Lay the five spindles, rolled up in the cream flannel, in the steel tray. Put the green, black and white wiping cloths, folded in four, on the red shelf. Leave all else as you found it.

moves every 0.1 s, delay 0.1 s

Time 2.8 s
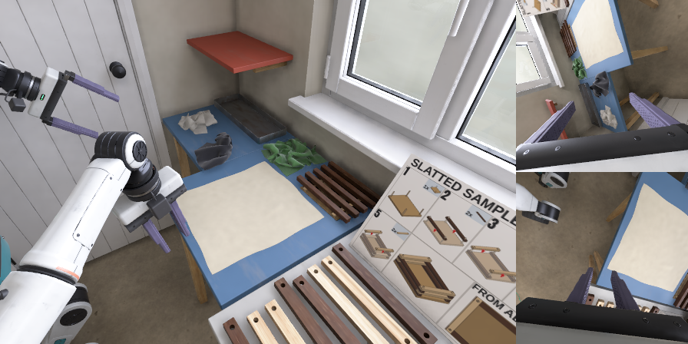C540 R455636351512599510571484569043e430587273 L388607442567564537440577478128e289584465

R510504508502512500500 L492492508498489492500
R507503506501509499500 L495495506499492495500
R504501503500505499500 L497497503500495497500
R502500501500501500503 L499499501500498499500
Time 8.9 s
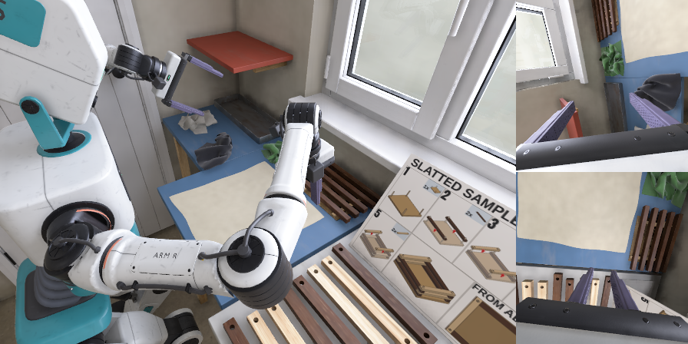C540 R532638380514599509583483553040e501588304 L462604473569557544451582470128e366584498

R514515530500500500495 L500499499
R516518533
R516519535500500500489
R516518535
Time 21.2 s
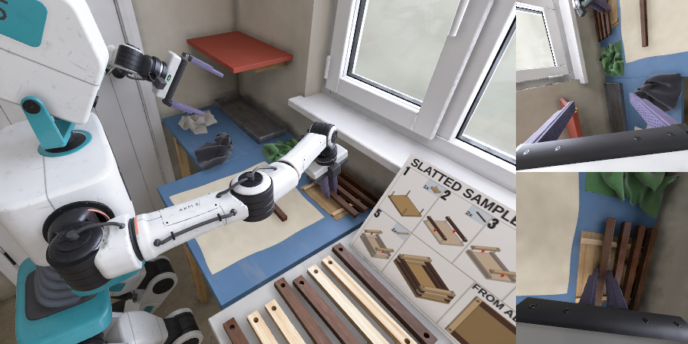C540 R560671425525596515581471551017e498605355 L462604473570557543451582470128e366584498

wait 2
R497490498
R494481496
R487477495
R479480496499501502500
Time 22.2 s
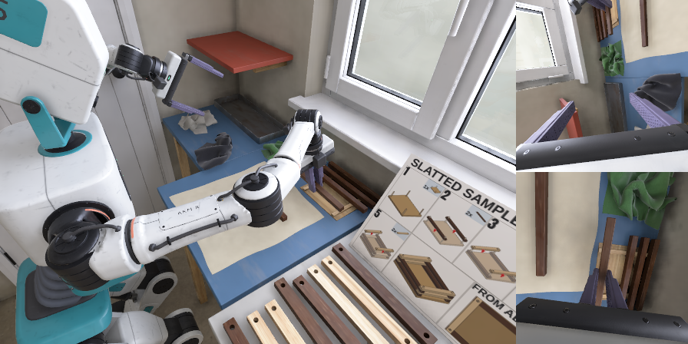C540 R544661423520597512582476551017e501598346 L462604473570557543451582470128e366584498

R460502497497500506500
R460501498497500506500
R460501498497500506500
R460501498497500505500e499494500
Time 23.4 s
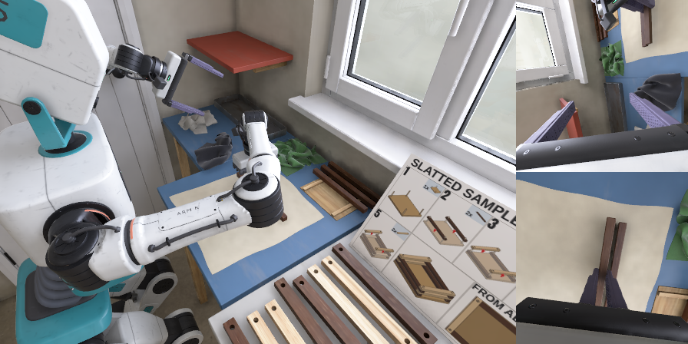C540 R498668420501600500585500553017e501597345 L462604473570557543451582470128e366584498

R500509500
hold
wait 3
R500501500
R500502500
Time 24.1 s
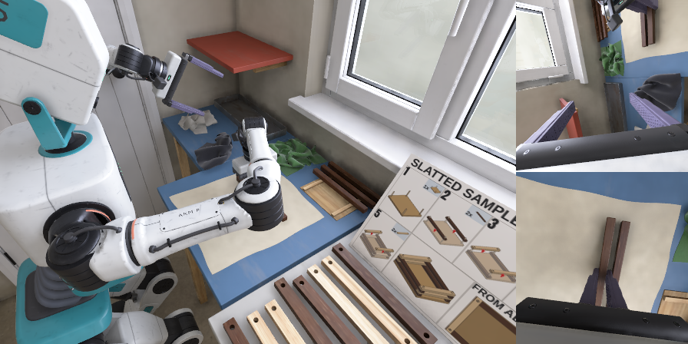C540 R498672420500600500585500553017e501599345 L462604473570557543451582470128e366584498

R500504500
R500504500
R500504500
R500504500
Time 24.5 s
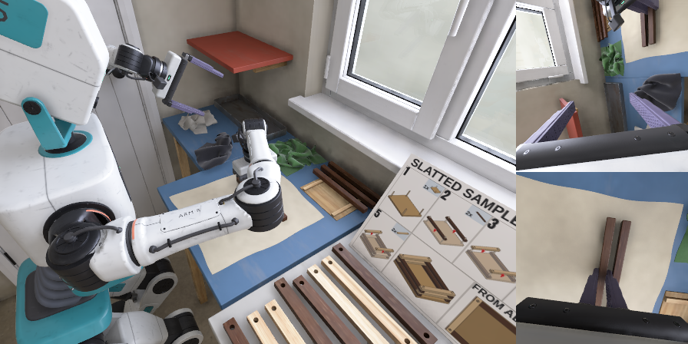C540 R498673420500600500585500553017e501600345 L462604473570557543451582470128e366584498

R500504500500500501500
R500504500
hold
R500500500
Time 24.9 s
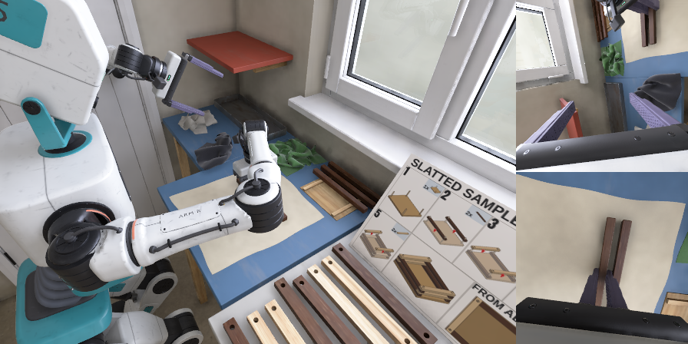C540 R498674420500600500585500553017e501601345 L462604473570557543452582470128e366584498

hold
hold
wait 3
R500500500500500500515
R500500500500500500507
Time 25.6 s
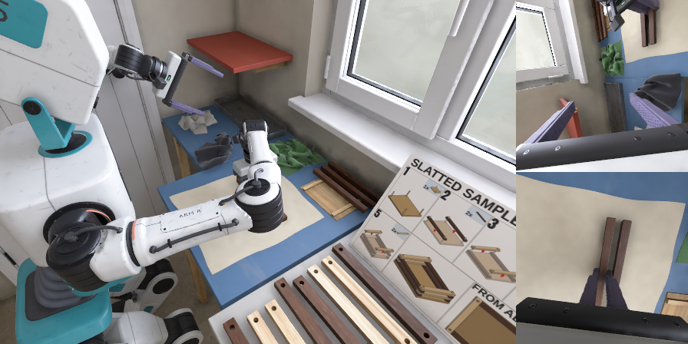C540 R498674420500600500585500553017e501601345 L462604473570557543451582470128e366584498

hold
hold
hold
hold
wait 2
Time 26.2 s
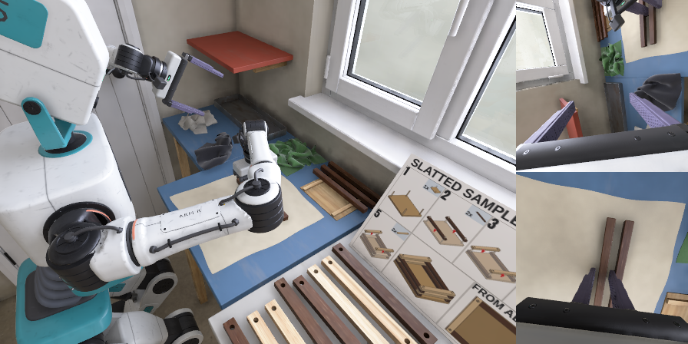C540 R498674420500600500585500553032e501601345 L462604473570557543451582470128e366584498

hold
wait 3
R500490500
R501480500500499499500
R508475501500499498500
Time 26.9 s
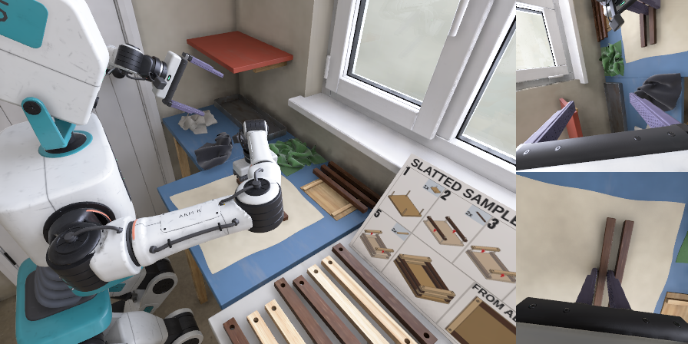C540 R498673420500600500585500553024e501600345 L462604473569557543451582470128e366584498

R517476502501500497505
R529483503503500495500
R538491503504500494503
R542495504504500493500
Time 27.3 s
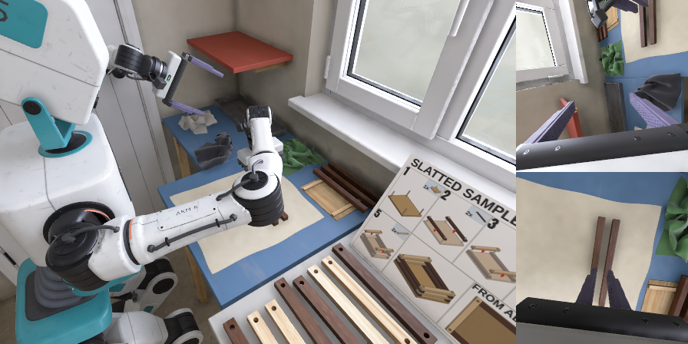C540 R505663421505600503584495553027e501595344 L462604473570557543451582470128e366584498

R543495504504500492500
R543495504505500492500
R544495504505500493500
R543495504504500493500
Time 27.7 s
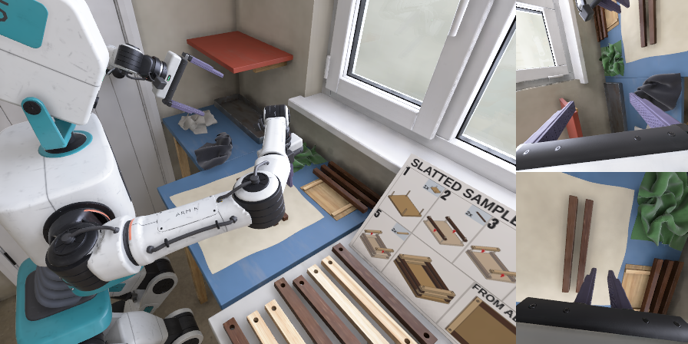C540 R524661423515598509583483553027e501595343 L462604473570557543451582470128e366584498

R542495505504500492503
R542495505505500492500
R543495504505500492504
R543495504505500492500
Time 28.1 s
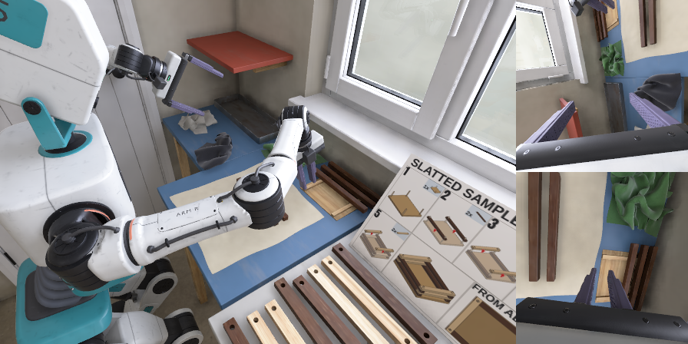C540 R542658425525596515581471551027e501596344 L462604473570557543451582470128e366584498

R541497505504500493500
R535505506503500494500
R528514507503500496500
R518517507
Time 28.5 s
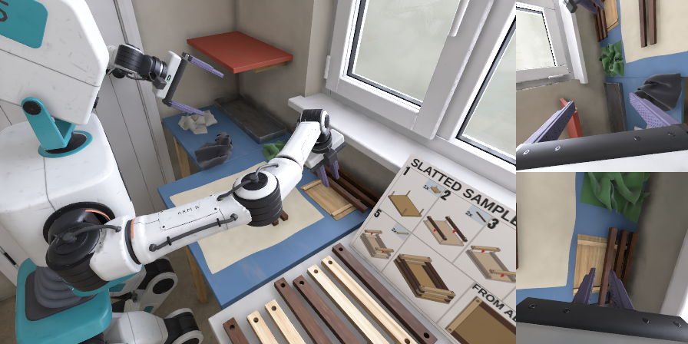C540 R560658427534592521577460549031e500599347 L462604473569557543451582470128e366584498

R509514505
R503508503500500499500
R501503501
hold
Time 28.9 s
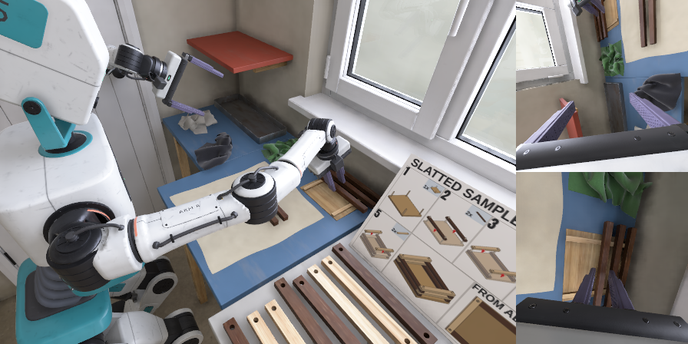C540 R565664429535591522577458549031e499603352 L462604473569557543451582470128e366584498

hold
R502504501
R504508502
R504512503
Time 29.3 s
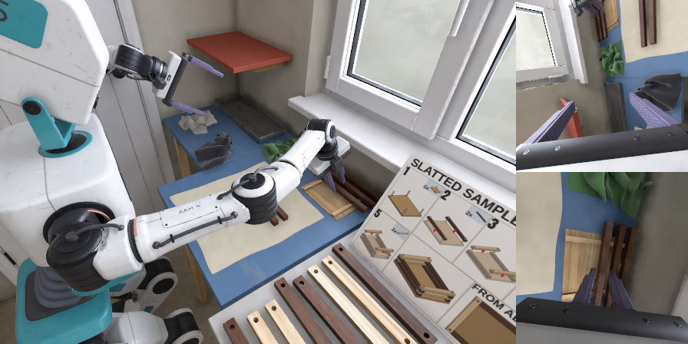C540 R565664429536591522577458549031e499603352 L462604473570557543451582470128e366584498

R506512503501501500500
R505510502
R503508501
R502504501500500499500
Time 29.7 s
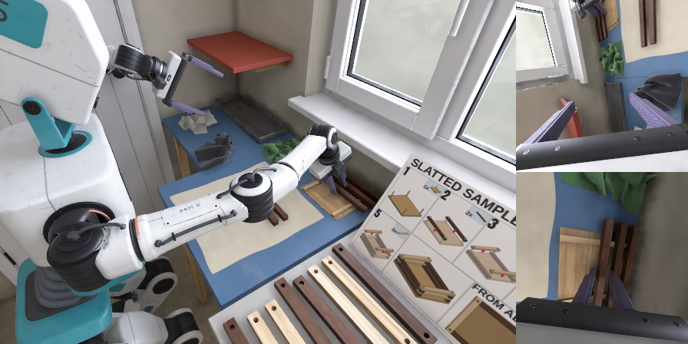C540 R568669430536591522577458548031e497606356 L462604473569557543451582470128e366584498

hold
hold
R500500500
hold
R500500500500500500469
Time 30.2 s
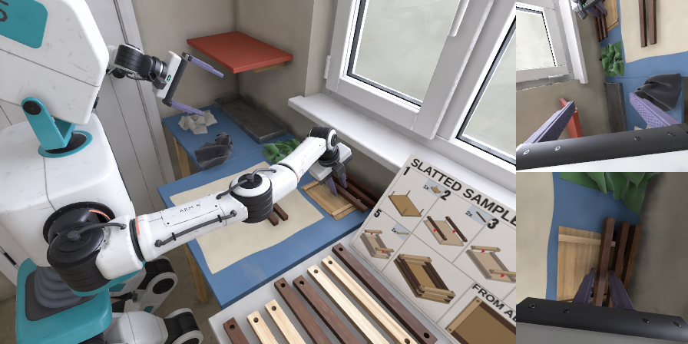C540 R568670431536590522577457548031e497607356 L462604473570557543451582470128e366584498

hold
hold
hold
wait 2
R496492498
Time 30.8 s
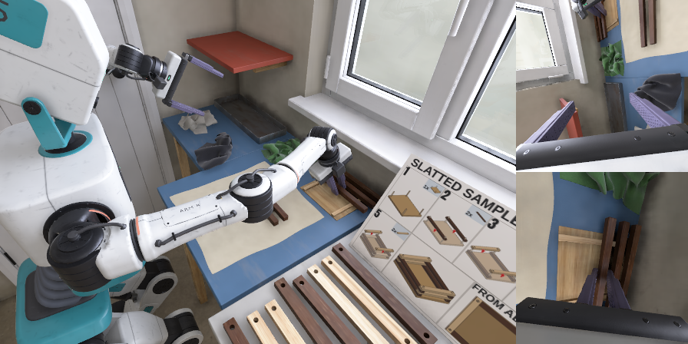C540 R568670431536590522577457548022e497607356 L462604473570557543451582470128e366584498

R492483496
R486478493500500501500
R479480492499500503500
R471487493498499505500
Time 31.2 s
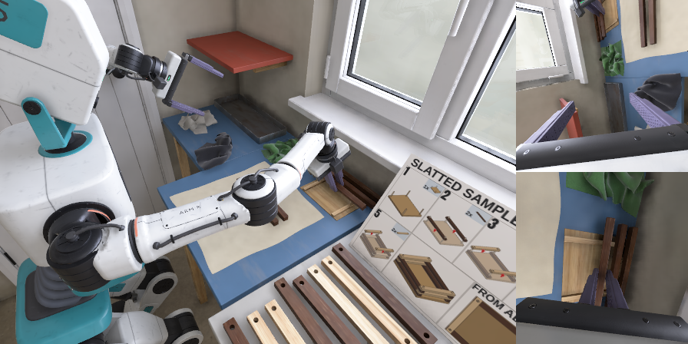C540 R564665429536590522577457548016e500603350 L462604473570557543451582470128e366584498

R465495494497499506500
R462501494496500506500
R462502493496500506500
R461502493496500506500
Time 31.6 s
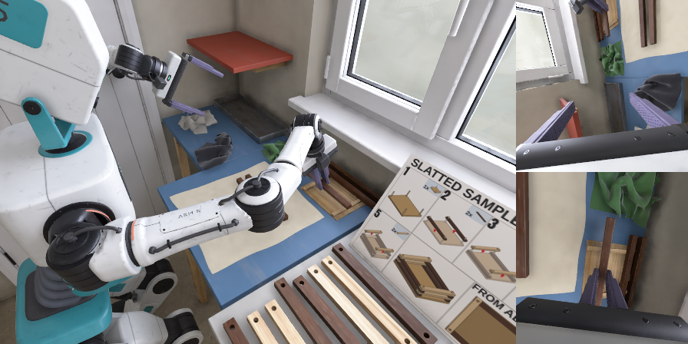C540 R550661426530594519579465550017e502599344 L462604473570557543451582470128e366584498

R461501494496500506500e500492494
R461501494496500507500
R462501494497500507500
R462502494497500506500
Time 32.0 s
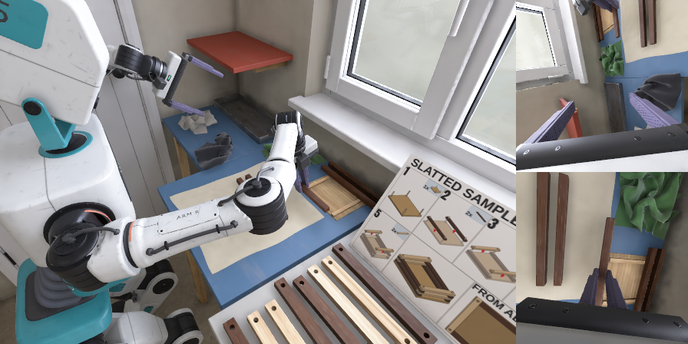C540 R533662423522597514582474552017e502596341 L462604473570557543451582470128e366584498

R461501494496500506500
R461501494496500506500
R462501494496500506500
R462501494496500507500
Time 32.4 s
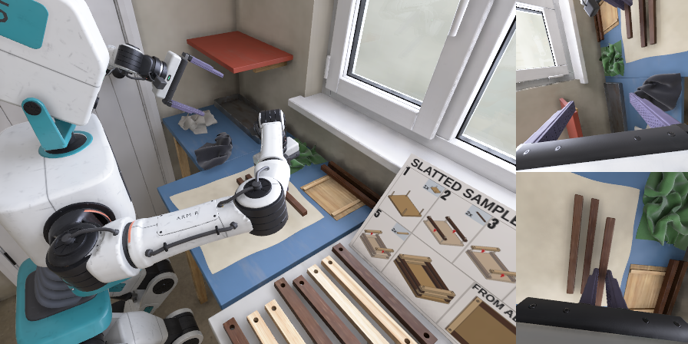C540 R517663420513599509584484553017e502595339 L462604473570557543451582470128e366584498

R461501495496500506500
R461502494496500506500
R464503495497500506500
R473511496498500505500
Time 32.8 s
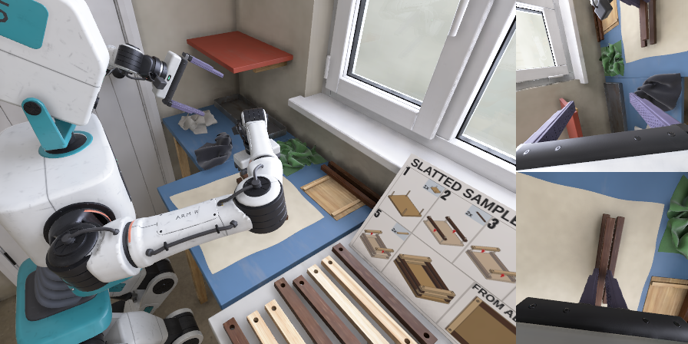C540 R500663417505600503585494553017e502595340 L462604473570557543451582470128e366584498

R482518497498500503500
R491519498
R497516500500500501500
R500509500
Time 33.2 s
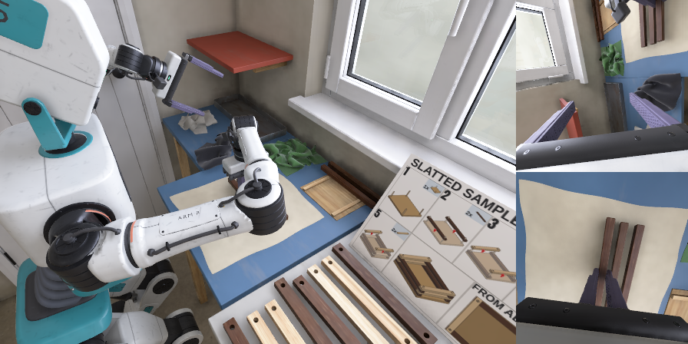C540 R491669416500600500585500553017e502598342 L462604473570557543451582470128e366584498

hold
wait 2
R500500500
R500501500
R500503500
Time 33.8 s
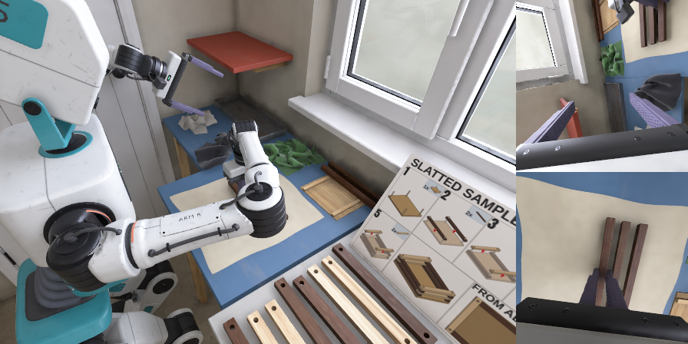C540 R491672416499600500585500553017e502600341 L462604473570557543451582470128e366584498

R500504500
R500504500
R500504500500500499500
R500506500
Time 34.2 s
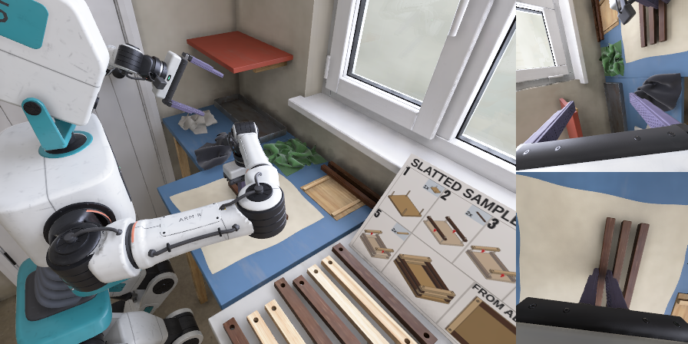C540 R491673416500600500585500553017e502600342 L462604473570557543451582470128e366584498

R501500500
hold
hold
hold
